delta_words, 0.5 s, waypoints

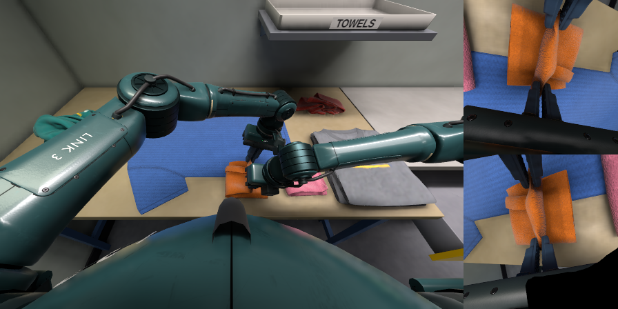R 65 442 252, -29 91 28, 96 28 8, 6. L 64 443 354, -29 95 -6, -96 -29 2, 6. Base. Head 0 50. Camera 1309, 0 77 64, 100 0 0

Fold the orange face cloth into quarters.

R right 22 down 27 tipleft 1 close 1 L right 22 down 26 tipleft 1 close 1 B500500500
